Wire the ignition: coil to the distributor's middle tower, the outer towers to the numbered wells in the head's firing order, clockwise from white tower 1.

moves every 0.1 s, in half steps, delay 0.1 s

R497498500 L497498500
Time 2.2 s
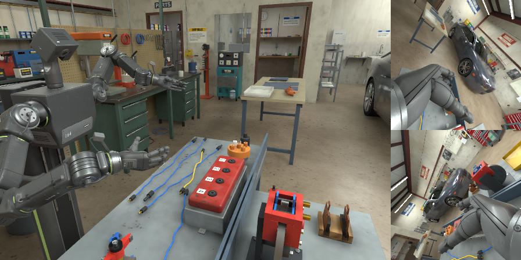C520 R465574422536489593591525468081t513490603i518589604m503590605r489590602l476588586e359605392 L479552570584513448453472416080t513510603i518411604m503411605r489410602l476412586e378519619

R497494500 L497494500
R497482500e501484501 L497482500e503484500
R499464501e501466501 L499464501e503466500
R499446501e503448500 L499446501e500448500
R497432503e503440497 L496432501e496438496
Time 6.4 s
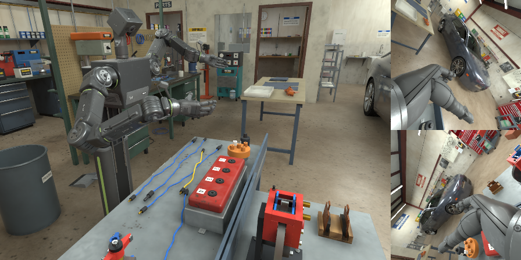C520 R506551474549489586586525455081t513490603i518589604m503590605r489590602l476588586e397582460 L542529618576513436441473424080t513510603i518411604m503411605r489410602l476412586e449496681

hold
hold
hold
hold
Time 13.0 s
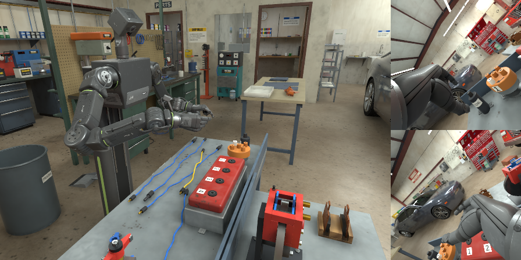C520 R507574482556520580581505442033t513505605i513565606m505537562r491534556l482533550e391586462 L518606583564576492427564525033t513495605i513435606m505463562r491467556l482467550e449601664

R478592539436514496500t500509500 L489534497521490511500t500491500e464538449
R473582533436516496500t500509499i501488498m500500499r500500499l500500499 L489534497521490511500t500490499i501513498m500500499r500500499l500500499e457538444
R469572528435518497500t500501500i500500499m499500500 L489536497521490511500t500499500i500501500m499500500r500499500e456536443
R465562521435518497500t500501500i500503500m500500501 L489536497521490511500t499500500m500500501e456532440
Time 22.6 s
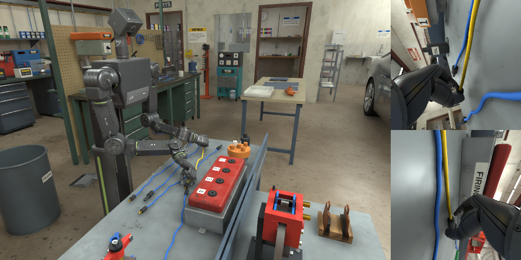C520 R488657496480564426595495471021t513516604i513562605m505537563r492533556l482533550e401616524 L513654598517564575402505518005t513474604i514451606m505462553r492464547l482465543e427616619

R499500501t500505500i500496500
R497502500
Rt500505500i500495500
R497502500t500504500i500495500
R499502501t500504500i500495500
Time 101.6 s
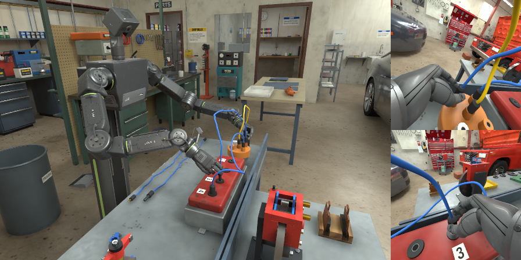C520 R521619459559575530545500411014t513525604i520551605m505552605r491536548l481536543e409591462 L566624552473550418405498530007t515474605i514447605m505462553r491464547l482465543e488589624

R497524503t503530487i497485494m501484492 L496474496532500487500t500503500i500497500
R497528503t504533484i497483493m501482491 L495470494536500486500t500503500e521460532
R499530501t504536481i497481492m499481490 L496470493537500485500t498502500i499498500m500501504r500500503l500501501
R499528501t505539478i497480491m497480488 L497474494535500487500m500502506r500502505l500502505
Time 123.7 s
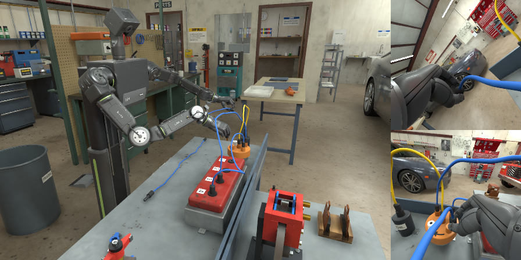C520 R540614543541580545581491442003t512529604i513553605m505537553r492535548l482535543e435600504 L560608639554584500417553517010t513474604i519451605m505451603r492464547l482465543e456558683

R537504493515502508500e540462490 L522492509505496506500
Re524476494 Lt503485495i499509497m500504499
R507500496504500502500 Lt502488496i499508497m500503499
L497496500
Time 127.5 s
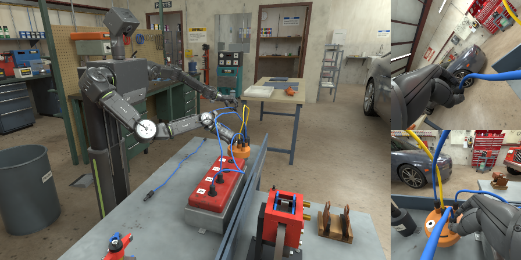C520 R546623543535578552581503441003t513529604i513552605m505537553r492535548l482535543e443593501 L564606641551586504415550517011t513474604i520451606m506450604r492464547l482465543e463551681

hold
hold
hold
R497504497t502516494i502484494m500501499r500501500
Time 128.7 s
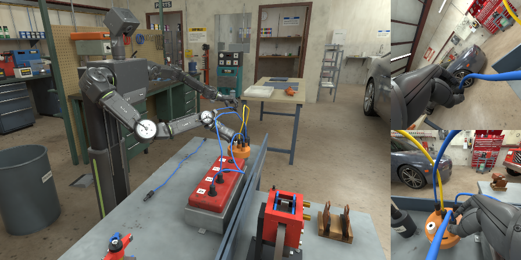C520 R546621543536578551581501441009t513525604i513556605m505537554r492534548l482535543e443593501 L564606641551586504415550517011t513474604i520451606m506450604r492464547l482465543e463551681

R499482499t500497500i500499500m500500504r500500502l500499503
R499488499i500501500m500500505r500499505
Rm500500502
Rt500499500m500500504l501499503
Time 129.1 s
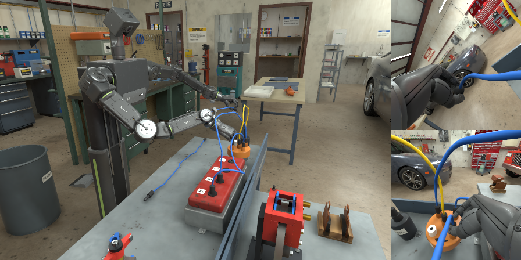C520 R546618543537578551581500441012t513522604i513557605m505537557r492534551l482534546e443592500 L564606641551586504415550517011t513474604i520451606m506450604r492464547l482465543e463551681

Rm500500505r500500502
Rl501499502
Rr500500502
Rt500505500i500496500r500500502l500500502
R496500498
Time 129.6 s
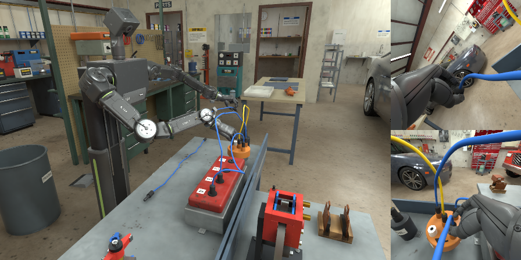C520 R546618543537578551581500441012t512522604i513557605m506536562r492533554l483532549e443592500 L564606641551586504415550517011t513474604i520451606m506450604r492464547l482465543e463551681

Rt500505500i500496500
R496502498t500504500i500496500
Rt500504500i500496500
R499504499t500504500i500496500
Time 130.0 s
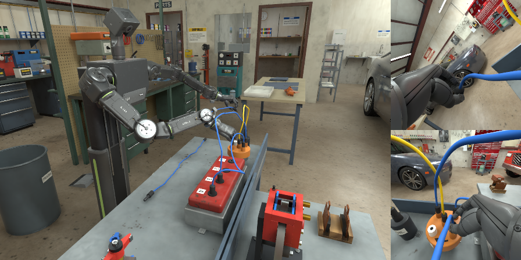C520 R546618543537578551581500441004t513528604i513553605m505537562r492533556l482532550e443592500 L564606641551586504415550517011t513474604i520451606m506450604r492464547l482465543e463551681

R497506500t500504500i501496500
R497512500497500497500t500504500i501496500
R496518498495500494500i501496500
R496526498495500491500t499499500i500495500
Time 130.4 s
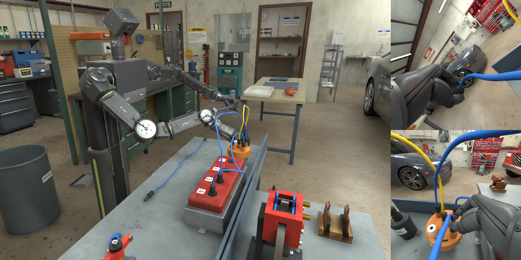C520 R546619543537578551581499441000t513531605i514548605m505537562r492533556l482532550e443593500 L564606641551586504415550517011t513474604i520451606m506450604r492464547l482465543e463551681

R496532498493500490500t499506498i500494498l500500499
R497538497492502491500t499511497i501491497m500500498r500500498l500500498
R497542500493502493500t498511497m500500497
R497538500r500500497l500500498
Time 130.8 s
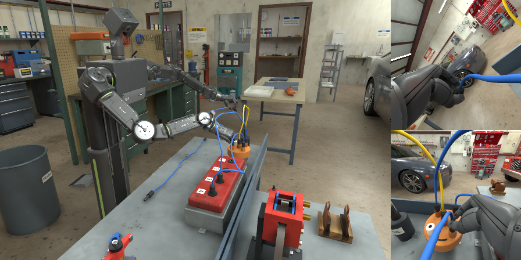C520 R546621543541577548581494441000t515531605i513548606m505537562r492533555l482533550e441594501 L563606641551586504415550517011t513474604i520451606m506450604r492464547l482465543e463551681

R499540499m500500497
R501538499498500504500
R501530499i501488496r500501499l500501499
R503518497501500510500e509494498
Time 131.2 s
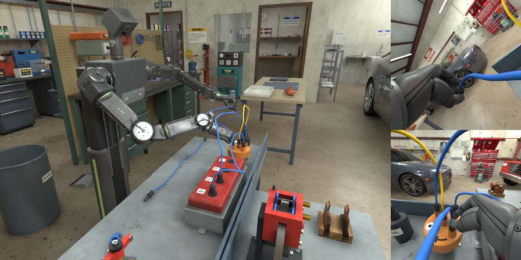C520 R546622543545576547580489441000t518534604i514551607m506537558r492533552l482533547e440595502 L562606641552586504415550517011t513474604i520451606m506450604r492464547l482465543e463552681

R504504499504500513500e513488494
R504492499508500517500
R503486497509500516500
hold
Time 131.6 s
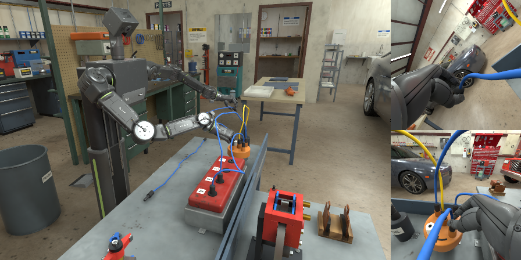C520 R546621543541577548581494441000t517533605i514549606m506537558r492534552l482533547e441594501 L563606641551586504415550517011t513474604i520451606m506450604r492464547l482465543e463552681

R499490499r499500499
L493496498
hold
hold
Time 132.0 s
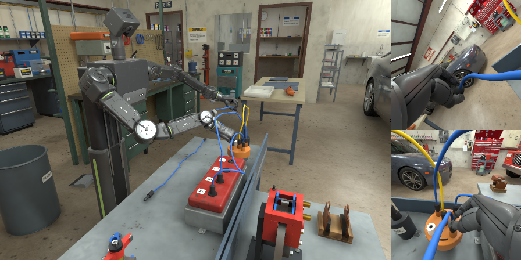C520 R546621543538578550581499441000t514532605i514548606m506537558r491534551l482534547e443593500 L564607641551586504415550517011t513474604i520451606m506450604r492464547l482465543e463551681

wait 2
R496494498
R496492498t499505498i500495498r500500501 L496494501
Rt499495499i499505499m500500503r500500502l500500501
Rt499486500i499513500m500500504r501499503
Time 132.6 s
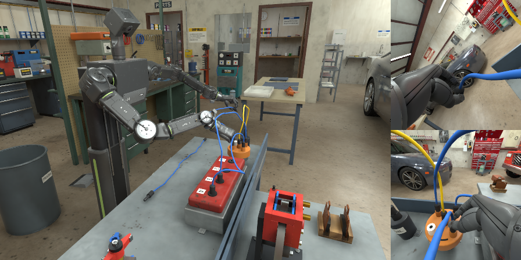C520 R546620543538578551581499441000t513532605i514547606m506537558r491534551l482534547e442593500 L564607641551586504415550517011t513474604i520451606m506450604r492464547l482465543e463551681

R491492490t500485500i499514500m500500504l500500501 L493494501
R484490482r500500502l500500501 L493496498
R474480469497500500500r500501502l501499502 L489496491499500501500
R464470454493500495500i500501500l501499502 L483496478497502503500e507484499
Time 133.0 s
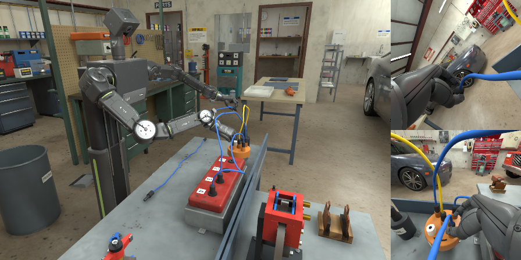C520 R546619542538578550581499441019t513518605i512561605m506537562r492533554l482534548e442593499 L564606641551586504415550517011t513474604i520451606m506450604r492464547l482465543e463551681

R452456438484500488500r500500501 L471494462494504505500e506480500
R438446424474498480500 L460490444491504508500e503488500
R426438413464498473500 L448486425490506512500e491510502
R417436403458498468500 L436480409487508515500e490522501
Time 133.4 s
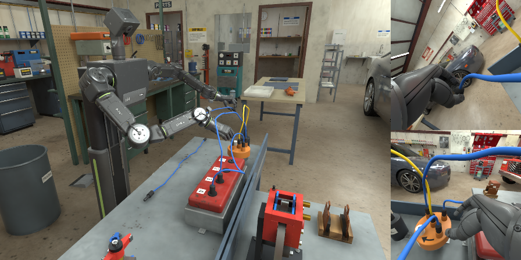C520 R539613533542579545581490441021t512516605i512562605m506537562r492534556l482533550e436595490 L560606636549587501414548517011t513474604i520451606m506450604r492464547l482465543e463548681

R406446397456500470500 L424478390484510518500e494522500
R399462392457502474500 L416476376479510519500t503486496i499509496m499505498
R392480390460506480500e391494413 L414476367478510520500t503484495i498510496
R389494390462510486500e383486420 L413476366478512520500t503482494i498511496m499506497
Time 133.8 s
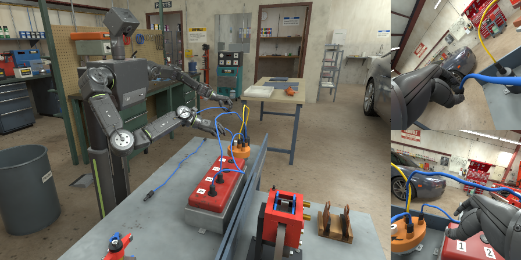C520 R528605518554580528578467446021t512516605i512562605m506537562r492534556l482533550e422596475 L551603621542590493411543516011t513474604i520451606m505450604r492464547l482465543e462552681

R385502391465512489500e379480427 L413476363479512522500
R385506391466512490500e374472433 L411476362479514522500
R385506391466512490500e371462436 L411476362479512522500m500505498
R385506391466512490500e371450442 L413476360478514520500e536598429
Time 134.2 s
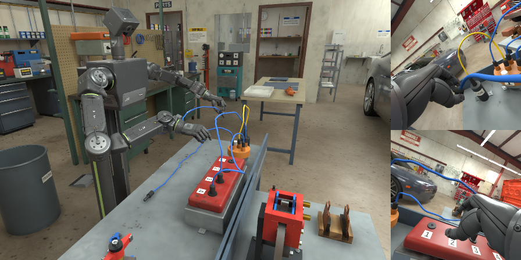C520 R508603498562578507571448452021t512516605i512562605m506537562r492534556l482533550e403593462 L535600597530593478407533517010t513474604i520452605m504451603r492464547l482465543e464563677

R386508390465514489500e374438448 L421482358478512520500e542600410
R385508391465514489500 L433488353478512520500
R385508391465512489500 L449496346478512523500
R386510393466512490500 L462502343478514523500
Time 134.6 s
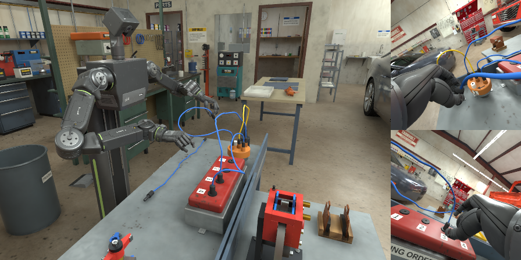C520 R490604479566574488564435458021t512516605i512562605m506537562r492534556l482533550e382584453 L522597573517592465405525519010t513474604i520452605m505451604r492464547l482465543e470580664

R397508402469512493500 L470506340476514522500
R410508414472510493500 L475508339478512520500
R427504432478508493500 L476510340478512520500e523546359
R442504445482506495500 L477510342476512522500e517534365
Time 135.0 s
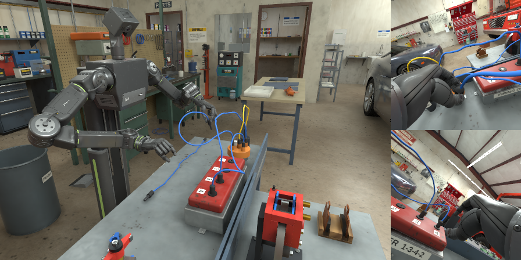C520 R473605462569567471558426466021t512516605i512562605m506537562r492534556l482533550e367569448 L517598547503589454404515523010t513474604i520452605m505451604r492464547l482465543e477594641

R456502461487504495500 L477510342476512522500e510526369
R471502475492504497500 L477510342476510522500e500520370
R482500486 L480510342476508522500e496512371
R492500494497502500500 L489514345478506520500e504494380
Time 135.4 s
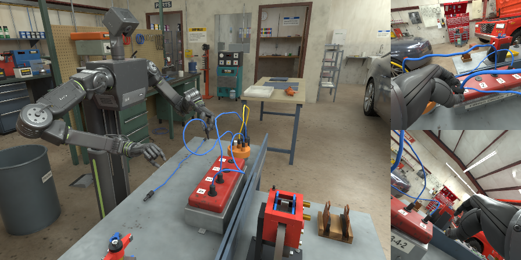C520 R465606454570562464555422471021t512516605i512562605m506537562r492534556l482533550e363561446 L513599520489582444404507529010t513474604i520452605m505451604r492464547l482465543e479599618

L522518358482496516500e513476390
L561524377487484509500e515466392
R498498504 L584532402493476504500e507466401
L587540423496474501500e500470411
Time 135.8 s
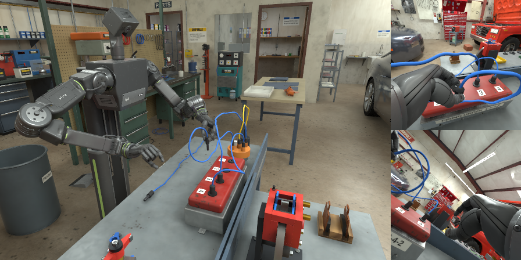C520 R464606453569562463554421471021t512516605i512562605m506537562r492534556l482533550e363560446 L512601498481575437405500530010t513474604i520451605m505451604r492464547l482465543e481596599

L575542445497478500500
L558540460499482499500
L542532475499486499500
L529524487500488500500e502482476
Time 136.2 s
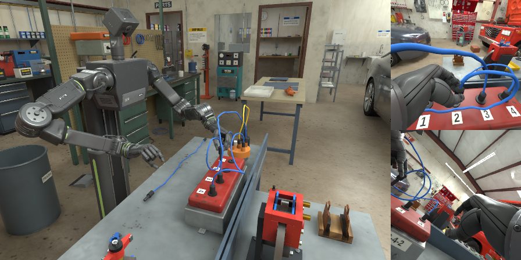C520 R464606453569562463554421471021t512516605i512562605m506537562r492534556l482533550e363560446 L526608483488573433402500518010t513474604i520451605m505451604r492464547l482465543e481591586

L519514497
Lt502486495i498509496m500503499
Lt502488497i498508497m500502500
L501500504
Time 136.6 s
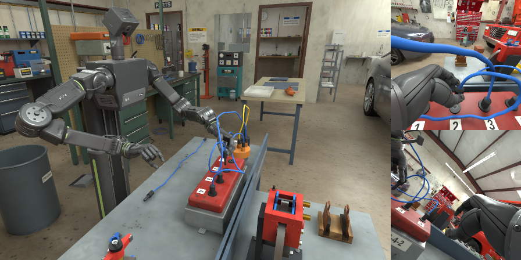C520 R464606453569562463554421471021t512516605i512562605m506537562r492534556l482533550e363560446 L530611481491573433401500513010t513474604i520451605m505450604r492464547l482465543e481589583

L501500504499500499500m500503499
Lt502488496
hold
L498498504
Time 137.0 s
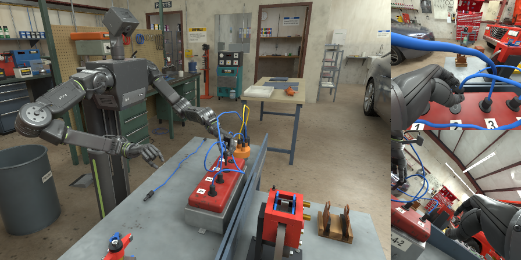C520 R464606453569562463554421471021t512516605i512562605m506537562r492534556l482533550e363560446 L531611481491573432401500513011t513474604i519451606m505450604r492464547l482465543e481589583

hold
hold
hold
hold
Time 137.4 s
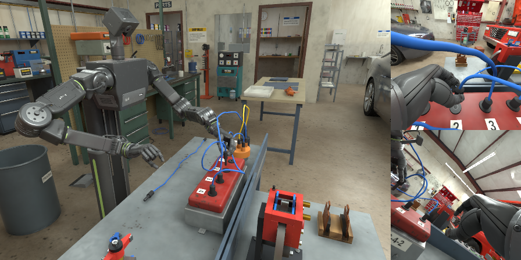C520 R464606453569562463554421471021t512516605i512562605m506537562r492534556l482533550e363560446 L531611481492573432401500513011t513474604i519451605m505450604r492464547l482465543e481589583

R500498506 L501498504
L503498506
hold
hold
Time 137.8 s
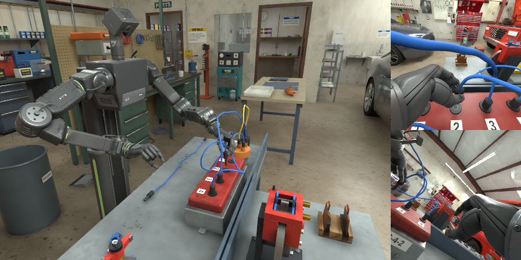C520 R464606453569562463554421471021t512516605i512562605m506537562r492534556l482533550e363560446 L531611481492573432401500513011t513474604i519451605m505450604r492464547l482465543e481589583

hold
L500502503
L500508503501500501500
L503512503503500503500
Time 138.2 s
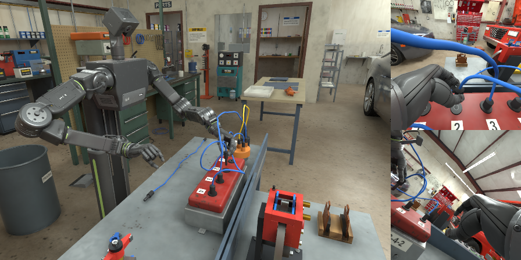C520 R464606453569562463554421471021t512516605i512562605m506537562r492534556l482533550e363560446 L531611481492573432401500513011t513474604i519451605m505450604r492464547l482465543e481589583

L503514503
L503516503
L500516503501500501500e506494497
L499516501e508490500
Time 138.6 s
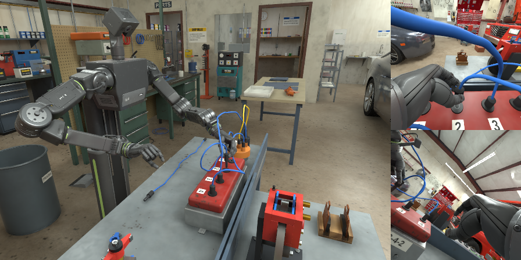C520 R464606453569562463554421471021t512516605i512562605m506537562r492534556l482533550e363560446 L532614481491574433401499513012t513475604i519451606m505450604r492464547l482465543e481589583

L500512503e510490502
L500510503e507492502
L500508503
L498506504
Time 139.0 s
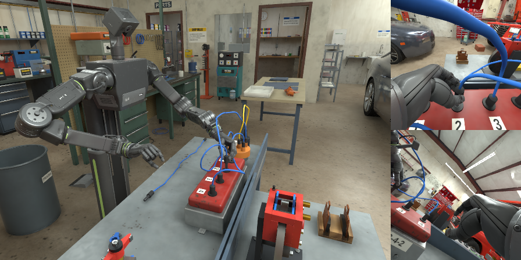C520 R464606453569562463554421471021t512516605i512562605m506537562r492534556l482533550e363560446 L532616481490574433401499513014t512476604i520450606m505449604r492464547l482465543e482588583

L498504504
L498504504
hold
hold
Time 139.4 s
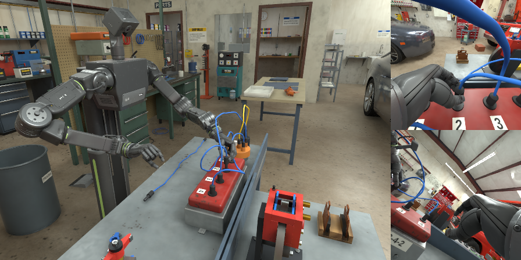C520 R464606453569562463554421471021t512516605i512562605m506537562r492534556l482533550e363560446 L532618481490574434401498513014t512476604i520450606m505449604r492464547l482465543e482588583

hold
hold
L499504501t503478492i498513495m500507497
L499508501t504471488i497517493m500511495
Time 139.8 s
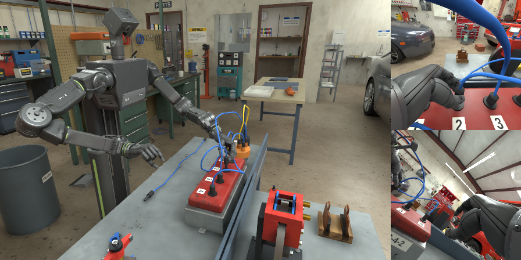C520 R464606453569562463554421471021t512516605i512562605m506537562r492534556l482533550e363560446 L532618481490574434401498513014t512476604i520450606m505449604r492464547l482465543e482588583

L499514501t504470487
L499518501
L499522501i498518492
L498524504
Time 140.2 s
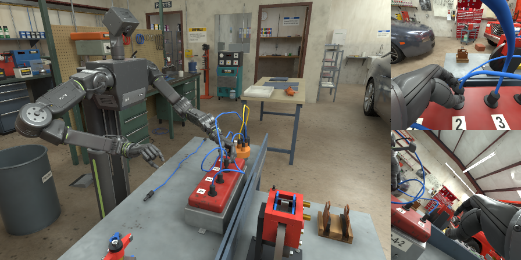C520 R464606453569562463554421471021t512516605i512562605m506537562r492534556l482533550e363560446 L532620481490574434401499513014t512476604i518449606m505449604r492464547l482465543e482588583

L498528504t504468485i498520491m499513494
L499528501t505464481i498522489m499515492e500498497
L499528501t506461478i496523488m499517491e504494499
L499530501t505460477i494523489m498519490e504494496
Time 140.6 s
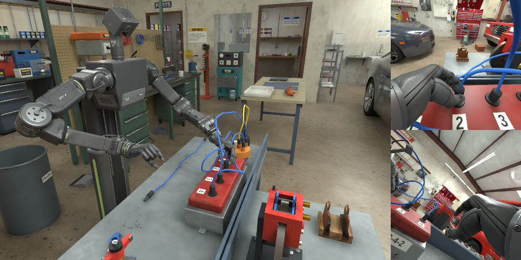C520 R464606454569562463554421471021t512516605i512562605m506537562r492534556l482533550e363560446 L532623481491574433401499513013t513475604i521450606m506449604r492464547l482465543e481589583

L500534500e500498494
L499528501e497500494
L500530500
L500526500
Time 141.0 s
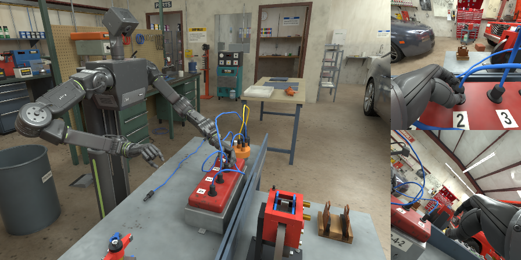C520 R464606454569562463554421471021t512516605i512562605m506537562r492534556l482533550e363560446 L532626482491574433401499513013t514475604i521450606m506449604r492464547l482465543e482588582

L500528500
L499530499e497498494
L499530499
hold
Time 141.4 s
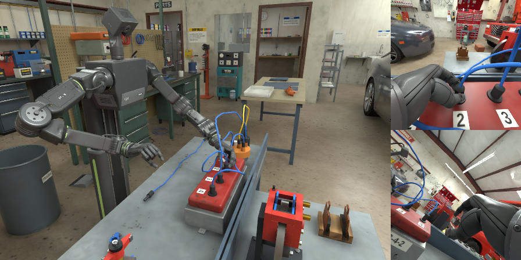C520 R464606454570561463554421471021t512516605i512562605m506537562r492534556l482533550e363560446 L532626482491573432401500513013t514474604i521449606m507448604r492464547l482465543e482588582

L500524497
L500516497e504496499
L499512499e506494500
L499508499
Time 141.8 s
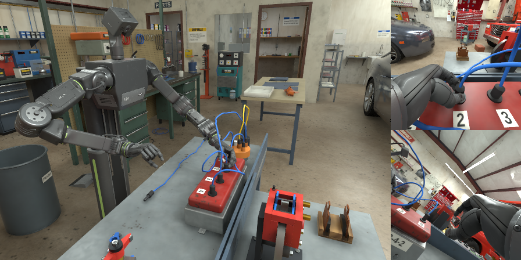C520 R464606454569562463554421471021t512516605i512562605m506537562r492534556l482533550e363560446 L532626482491573433401500513013t514474604i521449606m506448604r492464547l482465543e482587583

L499508499
hold
L499508499
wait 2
Lt504464481i495522490m498517491
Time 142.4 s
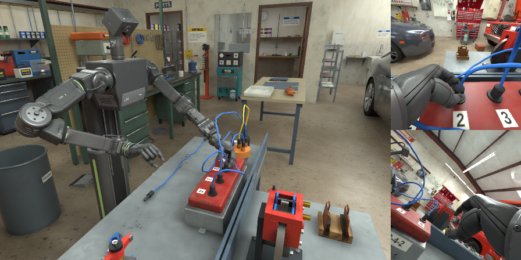C520 R464606454569562463554421471021t512516605i512562605m506537562r492534556l482533550e363560446 L532626482491574433401499513013t514474604i521449606m506448605r492464547l482465543e483587583

L500506500t501481493i498508496m499506497r500501503l500500502
Lt499502500i499493499m500493500r500503505l501502506
Lt499511501i499487500m500488501r500501504l500501504
L500504500t498512500i500487499m499487501r500500502l500501502
L500498503t499510500i499492500m499493501r500500502l500500501
